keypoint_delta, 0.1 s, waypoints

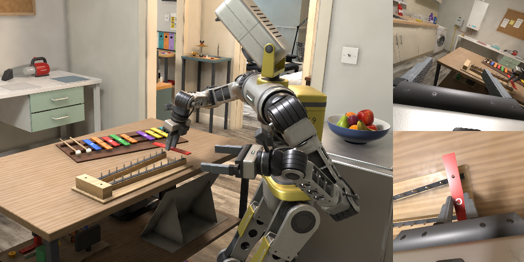R -82 576 1680, -24 95 19, 63 0 78, 24. L 57 401 1087, -94 7 33, 32 -8 94, 110. Base. Camera 1492, 1 29 96, 100 -4 0

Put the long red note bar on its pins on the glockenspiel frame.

R501504500506501511493500495 L500500500 B500500500
